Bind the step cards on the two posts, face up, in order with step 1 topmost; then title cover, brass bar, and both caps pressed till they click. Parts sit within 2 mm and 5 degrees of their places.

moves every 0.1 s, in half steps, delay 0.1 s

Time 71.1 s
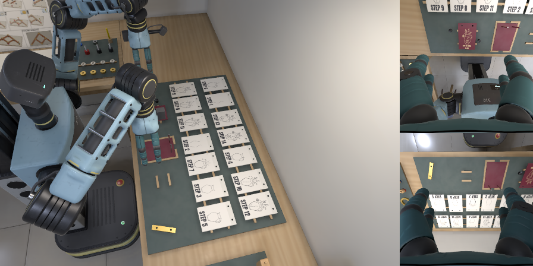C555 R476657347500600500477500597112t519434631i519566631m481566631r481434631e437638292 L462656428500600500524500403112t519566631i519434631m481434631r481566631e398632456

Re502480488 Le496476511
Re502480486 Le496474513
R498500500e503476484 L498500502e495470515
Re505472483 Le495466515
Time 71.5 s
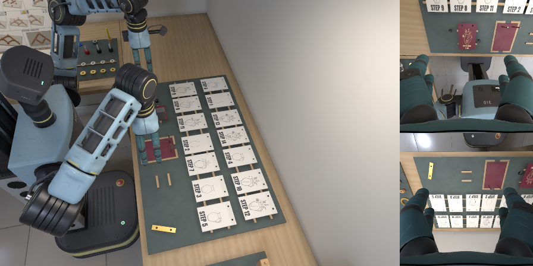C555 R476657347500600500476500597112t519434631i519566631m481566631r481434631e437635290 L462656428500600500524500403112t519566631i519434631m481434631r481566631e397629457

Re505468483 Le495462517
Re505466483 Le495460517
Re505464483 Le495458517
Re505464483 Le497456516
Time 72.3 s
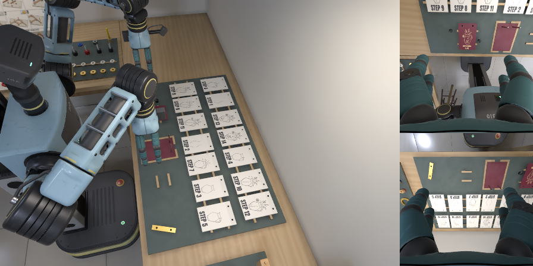C555 R476658347500600500477500597112t519434631i519566631m481566631r481434631e438624284 L462656428500600500524500403112t519566631i519434631m481434631r481566631e396615463

Re506460487 Le502454513
Re506460487 Le502454513
Re508460489 Le504454513
Re508460489 Le504454511
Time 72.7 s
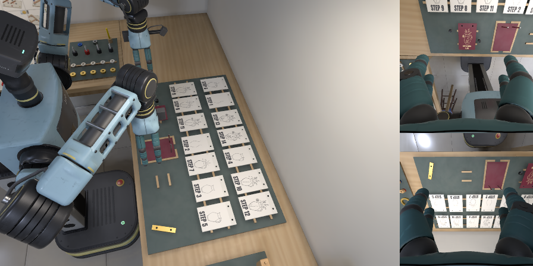C555 R476658347500600500477500597112t519434631i519566631m481566631r481434631e439617282 L462656428500600500524500403112t519566631i519434631m481434631r481566631e395608465

Re510460492 Le505454509
Re510462492 Le505454509
Re509466493 Le507460507
Re507472495 Le505466507
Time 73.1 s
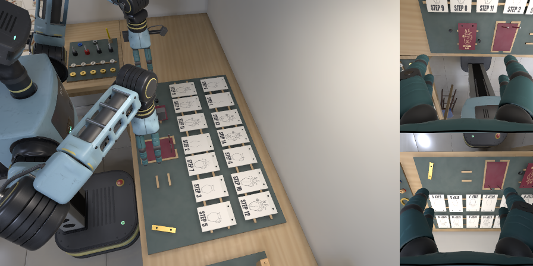C555 R476658347500600500477500597112t519434631i519566631m481566631r481434631e440611280 L462656428500600500524500403112t519566631i519434631m481434631r481566631e396600467

R496498499e505478497 L498496500e505474505
Re504482499 Le504480503
R498496500
R498496502
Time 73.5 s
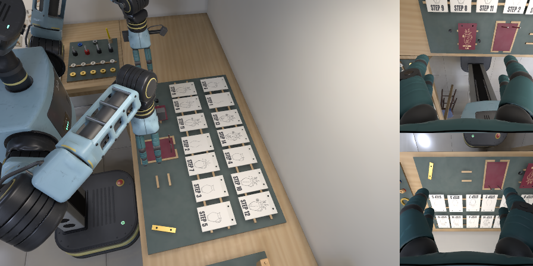C555 R476658347500600500477500597112t519434631i519566631m481566631r481434631e441606279 L462656428500600500524500403112t519566631i519434631m481434631r481566631e397595468

hold
hold
L496498501
hold
hold
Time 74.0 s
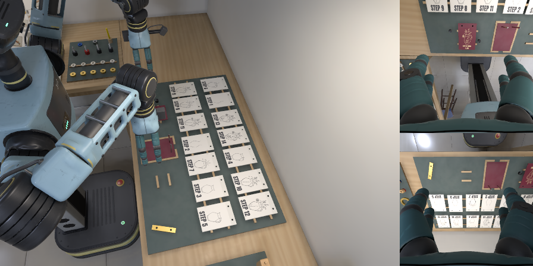C555 R476657347500600500477500597112t519434631i519566631m481566631r481434631e441606279 L462656428500600500524500403112t519566631i519434631m481434631r481566631e397594468

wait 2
R501498496
R508498487501498496500
R522494469501496492500e487502482
R535492449502492488500e475504469
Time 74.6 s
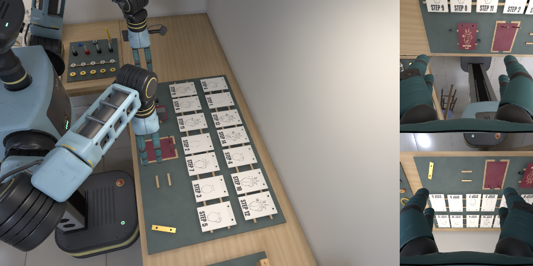C555 R476657347500600500476500597112t519434631i519566631m481566631r481434631e441606278 L462656428500600500524500403112t519566631i519434631m481434631r481566631e397594468

R547490427503488484500e464510459
R557492406503482480500e456522448
R563496385504476478500e449534440
R563504371502470476500e444548436
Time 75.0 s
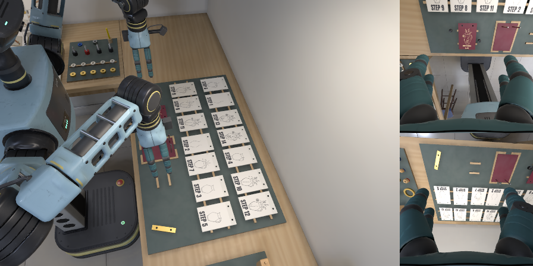C555 R484656336508600503470500595112t519434631i519566631m481566631r481434631e436608272 L462656428500600500524500403112t519566631i519434631m481434631r481566631e397594468

R560516362500464476500e445562434
R556532364498454475500e450578435
R550552375496444475500e462592441
R546574398492432476500e476604449
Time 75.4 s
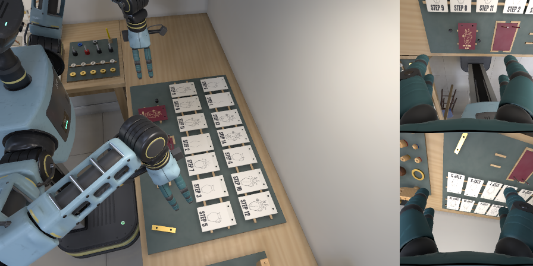C555 R495658314520598508452502588112t519434631i519566631m481566631r481434631e427618260 L462656428500600500524500403112t519566631i519434631m481434631r481566631e397594468

R547592429488420476500e493616460
R550604468482406475500e516616476
R553610509477394472500e536612490
R557606548471382469500e556608508 Le500500498
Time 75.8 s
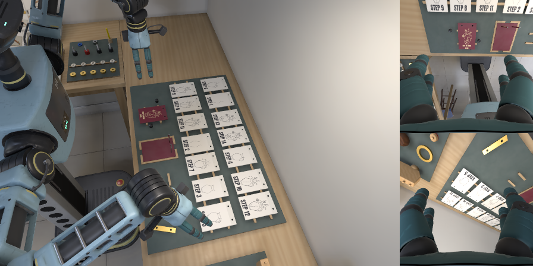C555 R504672300528595516421514559112t519434631i519566631m481566631r481434631e424637253 L462656427500600500524500403112t519566631i519434631m481434631r481566631e397594468

R557598583465374466500e572596521
R557582613458366460500e585576537
R554564633451364457500e595552551 L498500502
R547546640445366454500e595532559
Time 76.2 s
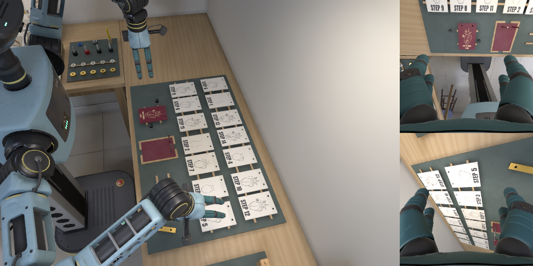C555 R513688308532593520405532501112t519434631i519566631m481566631r481434631e435654255 L462656427500600500524500403112t519566631i519434631m481434631r481566631e397593468

R541530639441370453500e589512560
R532518629439378453500e581494561
R527506616439388455500e571484559
R521498599440402457500e561474555
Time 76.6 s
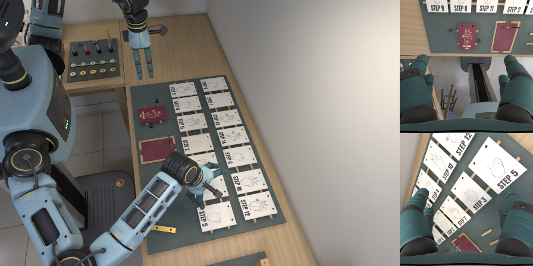C555 R522696333541589519453538421112t519434631i519566631m481566631r481434631e450657265 L462656428500600500524500403112t519566631i519434631m481434631r481566631e397593468

R516494582446416462500e550472549
R511494563453432467500e536472537
R508492546464448475500e527478531
R505494529474466483500e517484519
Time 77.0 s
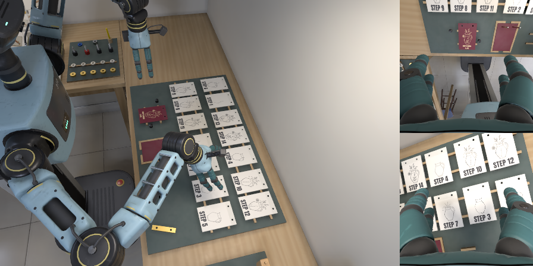C555 R526696348552584514507512401112t519434631i519566631m481566631r481434631e459653274 L462656428500600500524500403112t519566631i519434631m481434631r481566631e397594468

R502496514485482491500
R499498506
hold
hold
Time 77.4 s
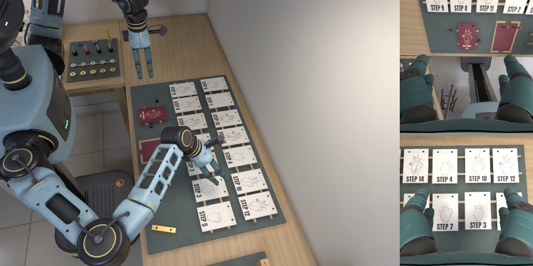C555 R527695352556582513523500403112t519434631i519566631m481566631r481434631e461651276 L462656428500600500524500403112t519566631i519434631m481434631r481566631e397593468

hold
hold
hold
R496498499
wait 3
R507504519t500507500i500493500m500493500r500507500 L517510505t500493500i500507500m500507500r500493500e523512506
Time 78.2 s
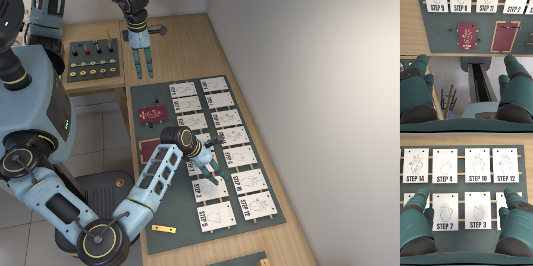C555 R526695352556582513522500403112t519434631i519566631m481566631r481434631e461651276 L462656428500600500524500403112t519566631i519434631m481434631r481566631e397593468

R517510540t500512500i500488500m500488500r500512500 L539524511500500498500t500488500i500512500m500512500r500488500e544524514
R533520569t500512500 L568542520502500490500t500488500i500512500m500512500r500488500e563542525
R545526589t500511500i500489500m500489500r500511500 L589554528503500482500t500490500i500511500m500511500r500489500e568554532
R551530602500498498500t500502500i500499500m500499500r500501500 L600562532506500475500t500498501i500504501m500504501r500496501e568562532
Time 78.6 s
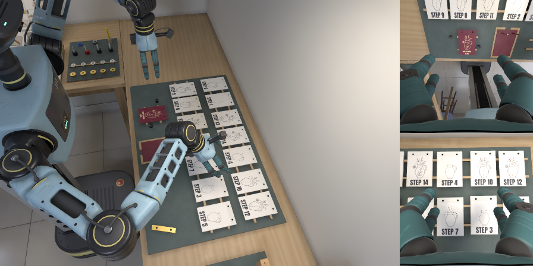C555 R530698358555582513522500403093t519446631i519555631m481555631r481445631e465651281 L469660429502600500523500403093t519554631i519445631m481445631r481555631e402597470

R552530609t500504501i500493501m500493501r500507501 L604564532507500471500t500494501i500509501m500509501r500490501e562556519
R552530610503498494500t500504500i500496500m500497500r500503500 L606564531507500469500t500499500i500501500m500501500r500499500e557552512
R552530612t500503499i500497499 L607564529507500469500t500496500i500506500m500506500r500494500e554550503
R553530613503500492500t500502499i500498499m500498499r500502499 L607566529507500471500t500500499i500499499m500499499r500501499
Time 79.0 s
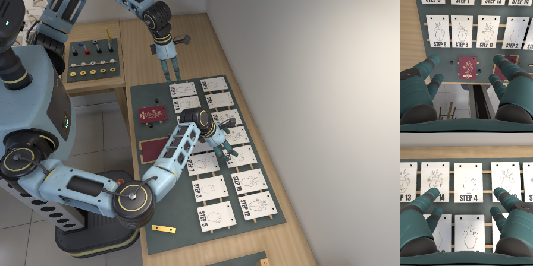C555 R540703377556582513523500403082t519451632i519549632m481550632r481450632e473654299 L488671435517599504524500403082t519550632i519451632m481451632r481549632e413606473

R554532611 L607566529507500471500t500499500i500502500m500502500r500497500
R551534606501500492500t500505500i500492500m500493500r500507500 L608566531507502469500t500502499i500498499m500498499r500502499e552552495
R544538595t500502500i500497500m500498500r500502500 L609566529507502469500t500501499e552558493
R531542568501498492500t500499500i500499500 L607566529507502469500e551558487
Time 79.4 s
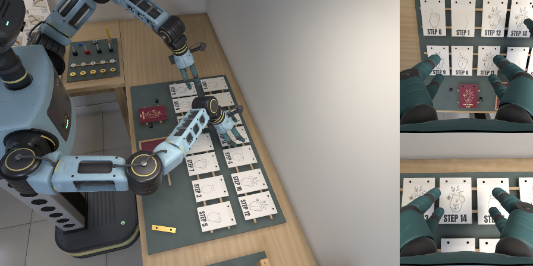C555 R549709395558581514523500403076t519454631i519546631m481546631r481454631e475657321 L506682440532594508524500403082t519550631i519452632m481452632r481548632e422614472

R516544539t500498500i500502500m500502500r500498500 L607566529507500469500e552562483
R506532513 L607566529507500469500e550568480
R500516502503500496500 L607566527507500469500
Ri500501500 L601568526507500469500
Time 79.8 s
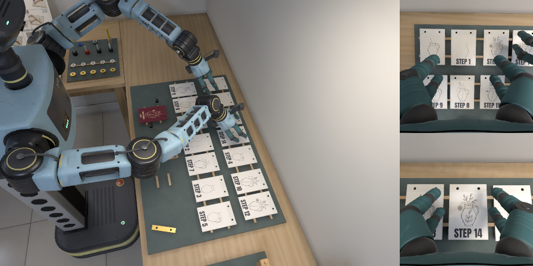C555 R552716402560579514524500403077t519453631i519546631m481547631r481453631e473661334 L525694445546588511524500403083t519550631i519450631m481450631r481549631e431624470

L591568524507502469500
L566566518e532574477
L539558511502500486500e523562484
L516538503e511546494
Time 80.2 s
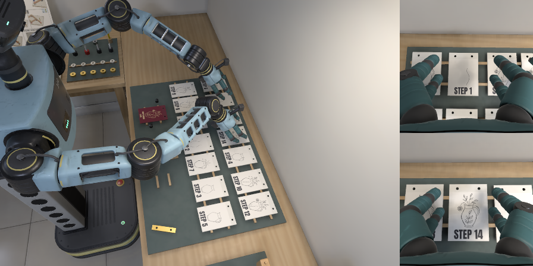C555 R552716402560578515523500403078t519453631i519547631m481547631r481453631e473661334 L540705449558580514523500403083t519550631i519450631m481450631r481549631e438635465

L504518501e507520493
Le503508496
hold
R498498498
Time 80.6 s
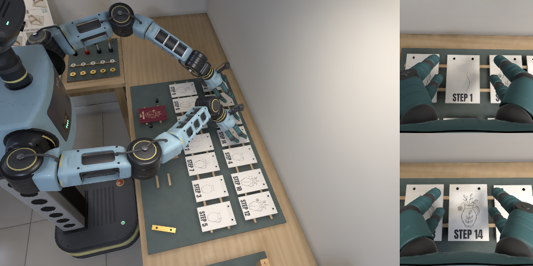C555 R552716402560578515523500403078t519453631i519547631m481547631r481453631e473661334 L541709450560579514524500403083t519550631i519450631m481450631r481549631e439640465

hold
hold
hold
L494496497
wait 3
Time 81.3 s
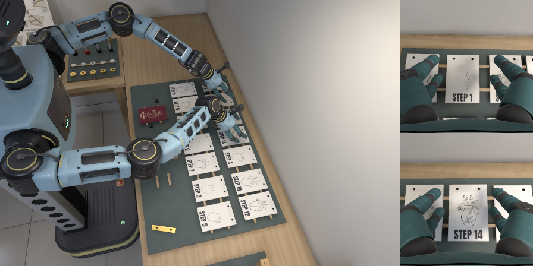C555 R552716402560578515523500403078t519453631i519547631m481547631r481453631e473661334 L541709450560579514524500403083t519550631i519450631m481450631r481549631e439640465

hold
R499506494
R497516491
R498524489
R497528491500502500500
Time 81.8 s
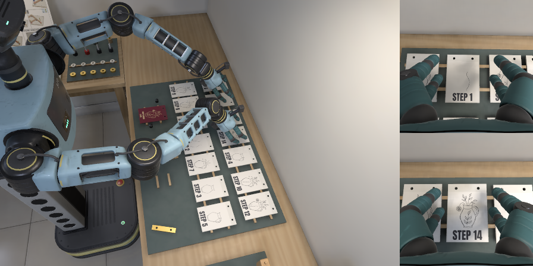C555 R553718402560578515523500403078t519453631i519547631m481547631r481453631e473662333 L541709450560579514524500403083t519550631i519450631m481450631r481549631e439640465

R499530494
R498528498
R496520499
hold
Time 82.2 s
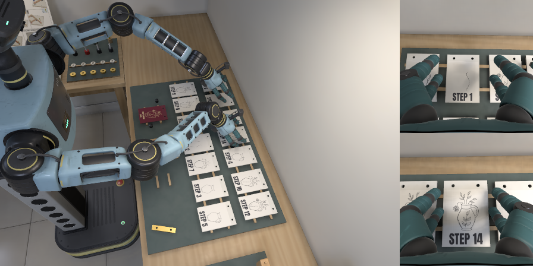C555 R553722401560579514522501403078t519453631i519547631m481548631r481451631e472664334 L541709450560579514524500403083t519550631i519450631m481450631r481549631e439640465

Rr500503500
Rm500498500
hold
Rr500504500
Rt500503500i500496500m500496500r500505500 Lt500502500i500497500m500497500r500503500
Rt500507500i500491500m500490501r500510501
Rt500510500i500485500m500485501r500515501
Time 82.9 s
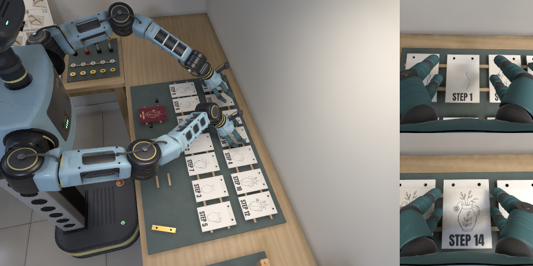C555 R553723401560578514523500403075t519454631i519545631m481549631r481451631e472664335 L541709450560579514524500403085t519551631i519449631m481449631r481550631e439640465

Rt500499500i500501500m500496500r500504500
R498490498
R498472498m500496500r500504500
R487448496m500495500r500505500 L499498494
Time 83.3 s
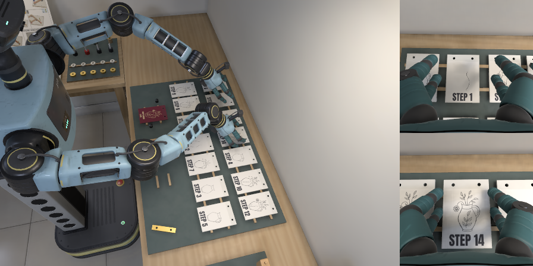C555 R553723401560579514523500403070t519456631i519542631m481548631r481451631e472664335 L541709450560579514524500403088t519552631i519448631m481448631r481552631e439640465

R467428492m500494500r500506501 L498498486
R436426485m500493500r500507501 L501498472
R407438476 L505500462
R385456472500500502500m500493501r500508501 L509502451
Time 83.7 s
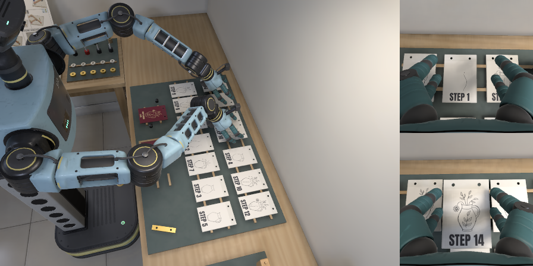C555 R547712400561578514523500403074t519455631i519545631m481548631r481452631e474660328 L541709447560579514524500403088t519552631i519448631m481448631r481552631e440640464

R376466468499500508500m500492501 L510504443
R373470470496500511500r500509500 L511504435
R371470470496500513500m500491501r500509500 L514504433
R371472470496500513500m500490500r500510500 L514506433
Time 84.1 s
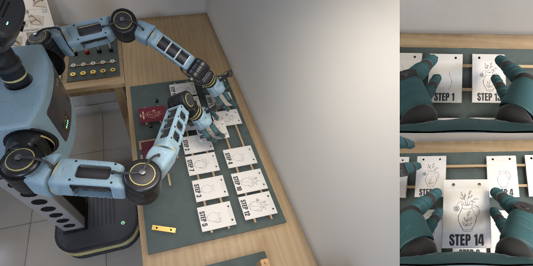C555 R527706395558580514523501403074t519455631i519545631m481548631r481452631e475656314 L544710438559579514524500403088t519552631i519448631m481448631r481552631e442641458

R371474470496500513500r500510500 L511508435
R371480470496500513500m500489500r500511500 L510514443
R369486471496500513500m500488500 L508522457
R367494471496500513500r500512500 L502528474
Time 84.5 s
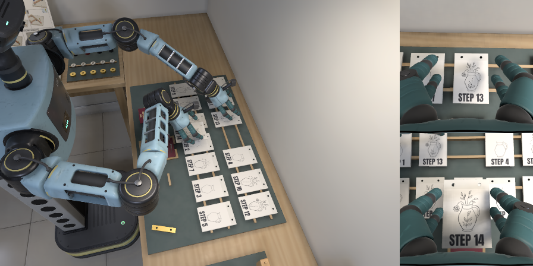C555 R505702390553584513523501403074t519455631i519545631m481548631r481452631e474654307 L546712427559579514524500403088t519552631i519448631m481448631r481552631e446644449

R367498471496500513500m500487500 L500526488
R369500471496500513500 L496520497
R375502472496500513500m500486500r500513500
R392508477496500511500
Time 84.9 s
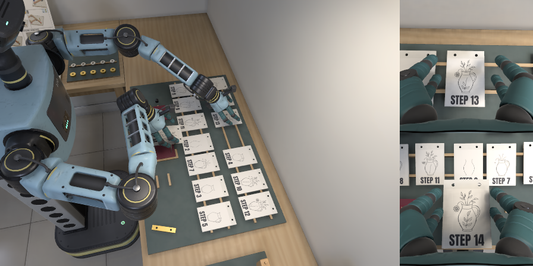C555 R483702385547588512523501403074t519455631i519545631m481548631r481452631e474654304 L547716425560579514524500403088t519552631i519448631m481448631r481552631e447648445

R420518482r500514500
R449522489m500485500
Rr500515500
Rm500484500
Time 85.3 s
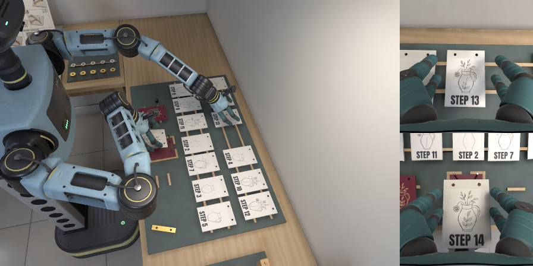C555 R471705382543589511523500403074t519455631i519545631m481548631r481452631e474656305 L547716425560579514524500403088t519552631i519448631m481448631r481552631e447648445

Rr500516500 L498498500
Rm500483500
Rr500517500
Rm500482500
Rr500518499
R498500502
Rm500481500r500519499
hold
R498500502m500480500
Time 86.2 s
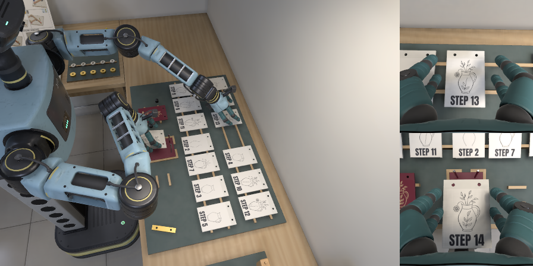C555 R470705382543590510523500403074t519455631i519545631m481548631r481453631e474657305 L547716425560579514524500403088t519552631i519448631m481448631r481552631e447648445

Rr500520499
Rm500479499
hold
R500500500m500478499r500521499
R514500502
R527500507
R537502508m500477499r500522499
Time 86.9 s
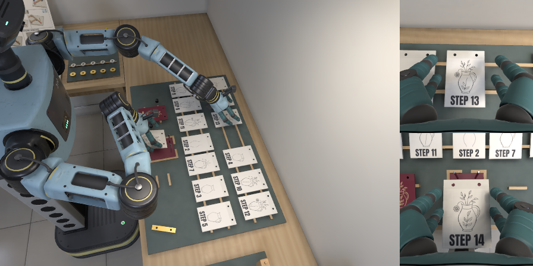C555 R471705382543590510523500403074t519455631i519545631m481547631r481453631e474657306 L547716425560579514524500403088t519552631i519448631m481448631r481552631e447648445

R535506508
R523506506m500476499r500523499
hold
Rm500476498
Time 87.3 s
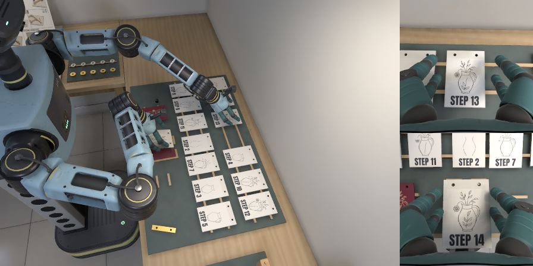C555 R477706384543590510523500403074t519455631i519545631m481547631r481453631e474657305 L547716425560579514524500403088t519552631i519448631m481448631r481552631e447648445

Rm500475498r500524499
hold
Rr500525499
Rm500474498 L498504502
R498500500500502500500 L498512502500502500500
R498514500r500526499 L497518504
R498540500m500473498 L497522504
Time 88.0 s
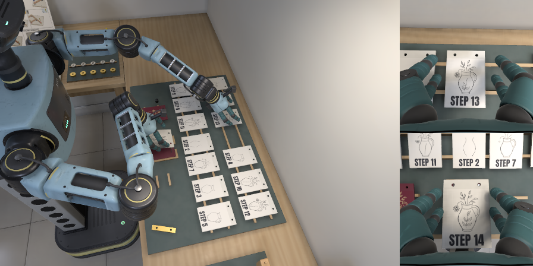C555 R477707384543590510523500403074t519455631i519545631m481547631r481453631e474657305 L547717425560579514523500403088t519552631i519448631m481448631r481552631e447649445

R498560500r500527498 L500522502
R496568499m500473497 L500522502
R496562499m500472497 L498520500
R498554500r500528498 L496518501
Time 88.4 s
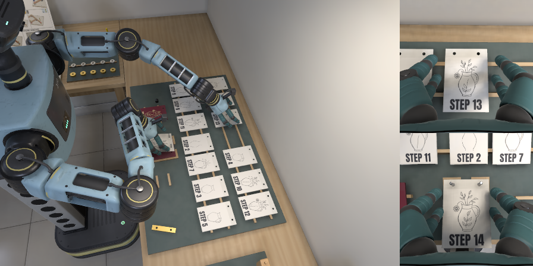C555 R477715384543590510522500402074t519455631i519545631m481547631r481453631e473661305 L547721425560579514523500403088t519552631i519448631m481448631r481552631e447652444

R498540500 L496514501
Rm500472497r500529497
Rm500471497
hold
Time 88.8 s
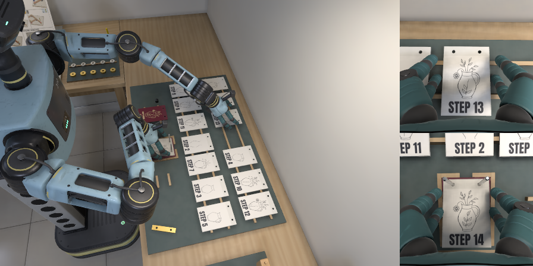C555 R477722384543590510522500402074t519455631i519545631m481547631r481453631e473664305 L547723426560579514523500403088t519552631i519448631m481448631r481552631e447653443

Rr500530497
Rm500470497
Rt500494500i500507500m500476499r500524499 Lt500494500i500505500m500505500r500495500
Rt500482500i500519500m500489505r500511505
Rm500493506r500508506 Li500505500r500494500
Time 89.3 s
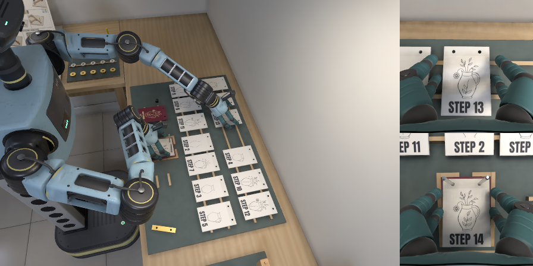C555 R477723384543590510522500402076t519454631i519546631m481547631r481453631e473664305 L547723426560579514523500403087t519551631i519448631m481448631r481552631e447653443

Rm500496505r500505505 Li500504500m500506500r500494500
Rt500496500m500499503r500502503 Lt500496501i500505501m500506501r500494501
Rm500501501r500499501 Lt500492500i500510500m500512501r500489501
Rm500504500r500496500 Lt500500501i500501500m500505501r500496501
